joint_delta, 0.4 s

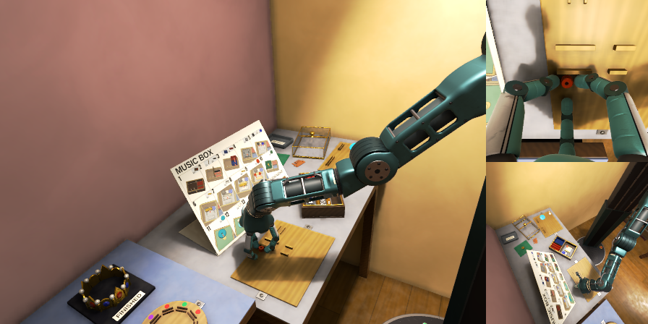R joints 20 40 37 -39 -60 -108, 561 -240 16, 0 0 -100, -22 98 0, 31, tips 0 -21 153, 18 11 153, -25 15 152. Torso joints 764. Base. Camera 727 496 734, -17 -86 -48, -96 25 -10

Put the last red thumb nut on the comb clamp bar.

R500503491498504504497t500506499i497498500m500500501 B500500500
